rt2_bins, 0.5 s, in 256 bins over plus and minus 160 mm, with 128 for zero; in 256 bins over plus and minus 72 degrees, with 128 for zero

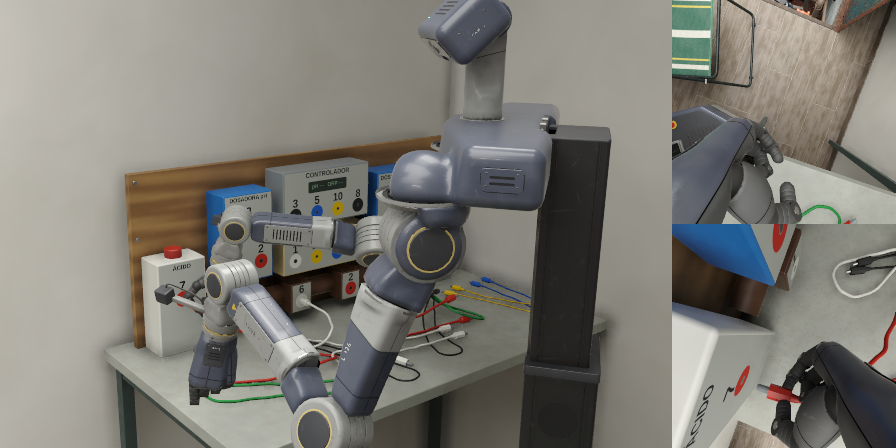R 671 -246 119, 72 33 -61, -38 -55 -75, 1, tips 16 35 106, 18 58 108, 7 45 63, -10 43 55, -22 42 51. L 498 69 130, 44 -67 -60, 9 -63 77, 13, tips 17 -27 106, 17 -67 108, 6 -43 74, -10 -40 66, -22 -39 59. Base. Camera -107 1265 769, 27 -93 -26, -96 -29 1

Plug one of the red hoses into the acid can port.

0 134 125 128 131 134 121 255 128 128 128 128 128 128 128 128 128 128 128 128 128 128 128 128 128 128 128 128 128 220 128 128 128 128 128 128 128 128 128 128 128 128 128 128 128 128 128 128
